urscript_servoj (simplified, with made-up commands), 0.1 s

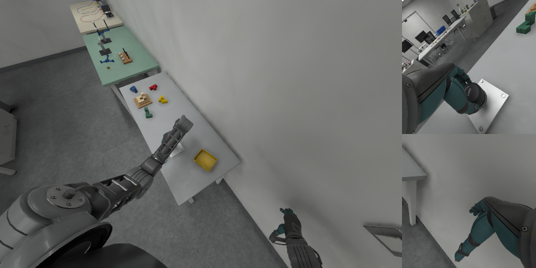R joints -12 48 -24 120 11 -57 46, 413 -268 122, -1 0 -100, 100 0 -1, 96, tips 15 -12 123, 21 106 124, 4 106 125, -13 107 122. L joints 14 12 4 76 -19 -115 124, 427 447 83, 0 0 -100, 74 -67 0, 50, tips 16 -14 125, 24 -80 125, 6 -78 126, -10 -43 56. Torso joints 507. Base. Head 37 59. Camera 214 41 875, 41 31 -86, 60 -80 0
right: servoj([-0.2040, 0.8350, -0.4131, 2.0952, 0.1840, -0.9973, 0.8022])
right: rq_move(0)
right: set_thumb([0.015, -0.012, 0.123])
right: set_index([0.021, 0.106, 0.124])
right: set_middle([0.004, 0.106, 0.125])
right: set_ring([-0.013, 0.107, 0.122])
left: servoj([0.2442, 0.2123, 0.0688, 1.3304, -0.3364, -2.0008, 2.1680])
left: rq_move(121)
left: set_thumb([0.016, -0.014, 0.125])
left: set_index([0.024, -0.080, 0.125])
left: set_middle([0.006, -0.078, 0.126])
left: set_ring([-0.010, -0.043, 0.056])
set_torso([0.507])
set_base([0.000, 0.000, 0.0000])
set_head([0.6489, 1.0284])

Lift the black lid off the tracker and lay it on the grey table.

right: servoj([-0.2039, 0.8362, -0.4123, 2.0965, 0.1853, -0.9983, 0.8022])
left: servoj([0.2458, 0.1860, 0.0992, 1.3699, -0.3950, -2.0150, 2.1031])
left: rq_move(160)
left: set_thumb([0.017, -0.033, 0.122])
left: set_index([0.023, -0.069, 0.124])
left: set_middle([0.006, -0.068, 0.123])
set_base([0.000, 0.000, -0.0003])
